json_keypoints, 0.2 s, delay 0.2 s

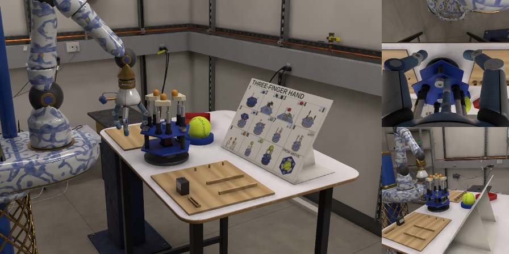R 324 -63 137, 0 0 -100, 50 86 0, 82, tips 0 -48 147, 41 24 147, -42 29 147. Base. Camera -173 -1566 650, 42 85 -31, 89 -45 -1
{"arm": {"points": [324.8, -63.3, 257.4, 298.7, -107.2, 137.5, 350.0, -19.5, 137.4], "thumb": [0.0, -47.7, 146.8], "index": [41.2, 23.7, 146.6], "middle": [-42.0, 29.3, 146.7]}, "base": [0.0, 0.0, 0.000]}

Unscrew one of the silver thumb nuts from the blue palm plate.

{"arm": {"points": [323.2, -88.7, 257.5, 297.2, -131.0, 137.6, 347.4, -46.2, 137.3], "thumb": [0.0, -47.1, 146.8], "index": [41.0, 23.4, 146.6], "middle": [-39.6, 22.2, 146.7]}, "base": [0.0, -0.1, 0.000]}
